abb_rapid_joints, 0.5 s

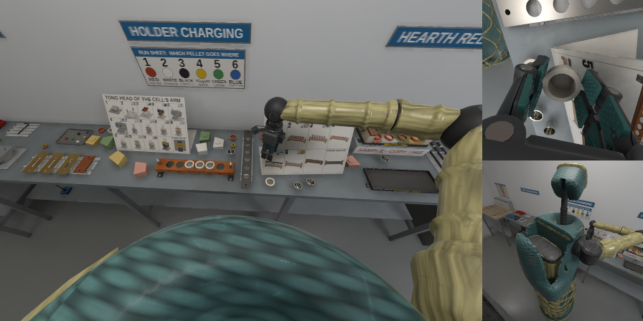R joints 91 29 77 112 -94 -79 6, 636 9 1012, -1 -2 -100, 97 -24 -1, 44. Torso joints 800. Base. Camera 122 16 1638, 57 14 -81, 23 -97 0
MoveAbsJ [90.7,29.5,77.0,111.5,-93.6,-79.1,6.2], vmax, fine, tool0;
g_MoveTo 44.5;
Set_torso [799.8];
Set_base [0.0,0.0,0.0];

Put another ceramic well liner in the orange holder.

MoveAbsJ [91.8,16.5,76.7,107.2,-91.7,-78.0,3.0], vmax, fine, tool0;
g_MoveTo 39.8;
Set_torso [797.4];
